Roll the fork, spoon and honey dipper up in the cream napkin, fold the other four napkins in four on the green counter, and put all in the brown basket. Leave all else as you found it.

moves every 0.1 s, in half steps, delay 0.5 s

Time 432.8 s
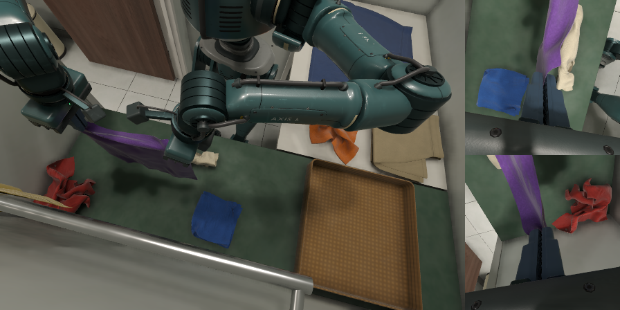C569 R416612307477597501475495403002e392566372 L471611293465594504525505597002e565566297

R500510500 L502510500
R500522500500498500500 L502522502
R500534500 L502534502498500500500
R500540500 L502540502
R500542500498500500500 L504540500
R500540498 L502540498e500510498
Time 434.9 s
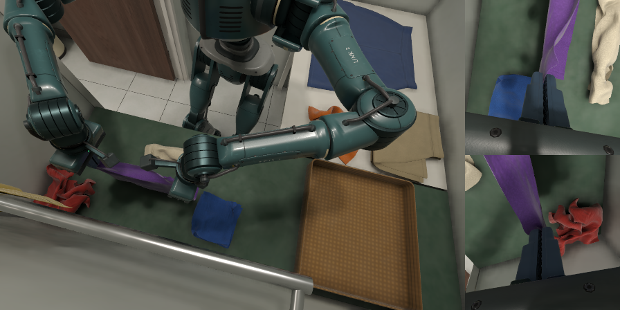C569 R412639291477597494476489404002e398580364 L468637277465593498524512596002e561578294

R492532470490498492500 L494532472490500502500
R492530470490498492500 L494532470492500502500
R492530470490498490500 L492532470492500502500
R492530470490498490500 L492530470492500502500
R492532470488496492500 L492530470492500502500
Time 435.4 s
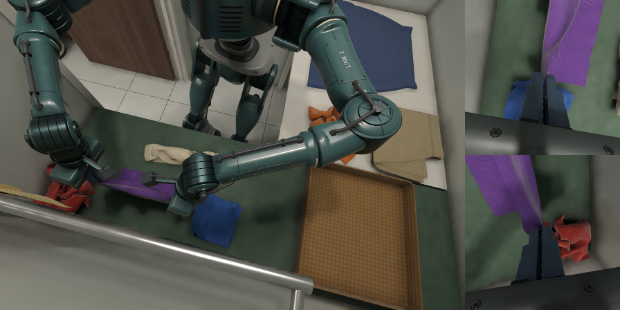C569 R410647283484597484477480405002e398587364 L466646269463592491524519595002e558581293

R494532470488496492500 L494532470492500502500
R494530472490498494500 L494532472492500502500
R494528474492500498500 L494528474492500502500e488512500
R494524476492500502500 L496524478494498502500e488504500
R496518482494500502500 L496518484496500502500e490506500
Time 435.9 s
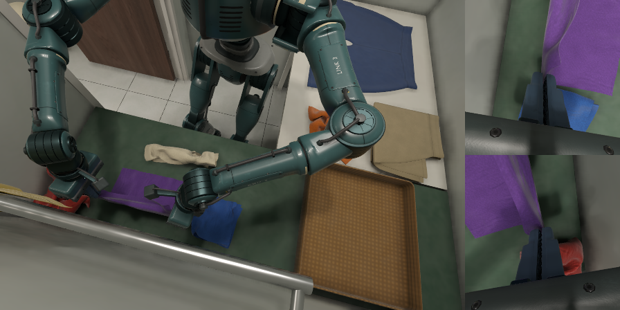C569 R408656275492596475477474406002e401593362 L464655261461591484524527593002e554586293

R498512490496500502500 L496512490496500500500
R498508494 L500508494
R498502498 L500502498
hold
hold
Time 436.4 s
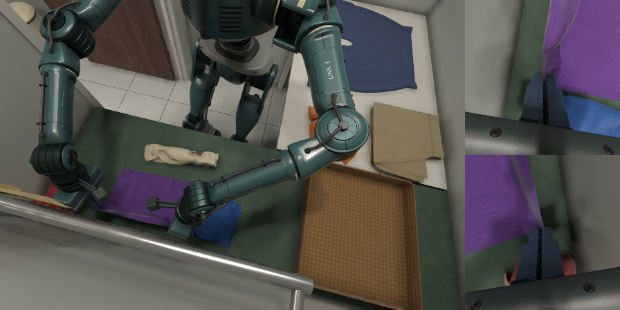C569 R406663268495594467477467408002e406598360 L462662254459589478523533591002e551589293

hold
hold
hold
hold
R500500502502498498500 L500500504502500500500
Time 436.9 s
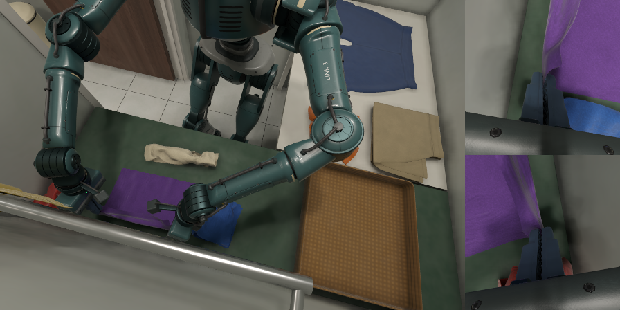C569 R406665267495594466478465409002e407599359 L462664253460588477523534591002e550590293

R502500506504498494500 L500500510504498500500
R504502510506496490500 L502500520506496500500
R504502514506494490500 L504500526508496498500
R506502520506492490500 L504502528510496498500
R504502524508494490500 L504504530510496498500
R504506526510496490500 L506506534512496498500
R508508532512496492500 L506508538514498498500
R508516538514498494500e484500510 L508514540514500498500
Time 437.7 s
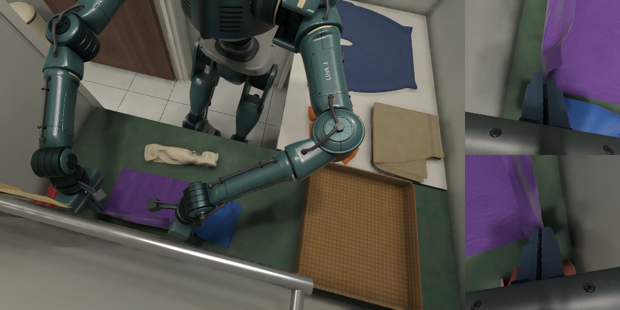C569 R406665269500595469478469407002e406599360 L462664256460589479521531593002e551590293

R508522542514500496500 L508520540514500496500
R508526540514500498500 L508526538514500496500
R508528536514500498500 L506528538514500498500
R508532532514500498500 L508532534514500498500e500512502
R506536530512500498500 L508536530512500498500e498514502
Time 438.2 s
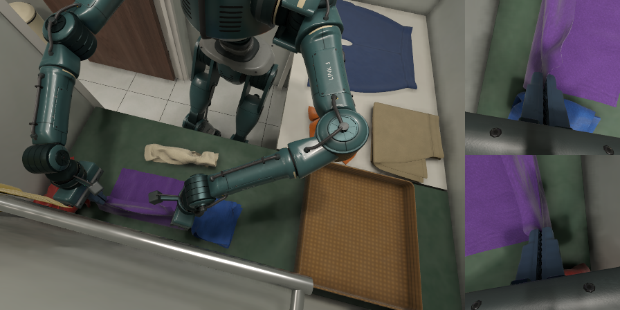C569 R408666276510597477481479404002e402600363 L464665265462592488519520596002e553591293

R504538526510500498500 L504538524510500498500e494516502
R504540522508500498500 L504538522508500498500
R504534514506500498500 L502534516506500498500
R502532512506500498500 L502532512504500498500
R502524508 L502526508504500500500
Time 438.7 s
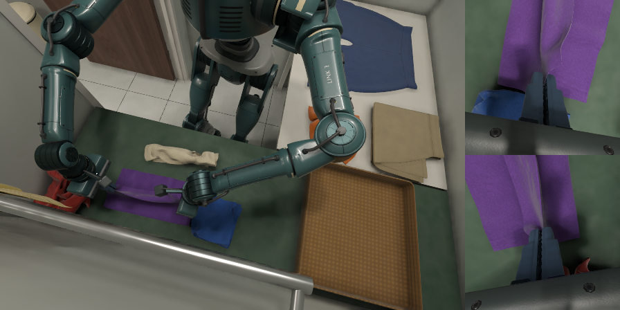C569 R410674286512599490480492402002e401603365 L466673275465594500520507598002e553594293

R502518504502500500500 L502518506
R500510502 L502508502
hold
hold
hold
